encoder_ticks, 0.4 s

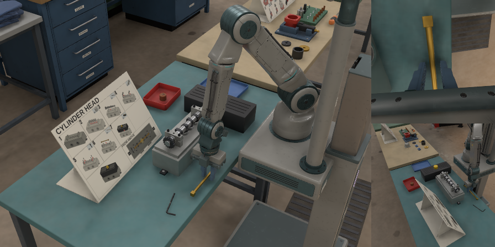R joints -49 33 8 136 -24 11 -10, 256 293 19, 0 0 -100, -100 1 0, 25. Torso joints 553. Camera -289 1296 1144, 43 -66 -61, -84 -54 0
1486,2427,2139,3599,1775,2172,1934,25,553

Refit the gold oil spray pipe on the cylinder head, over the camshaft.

1490,2426,2142,3597,1776,2176,1933,0,553
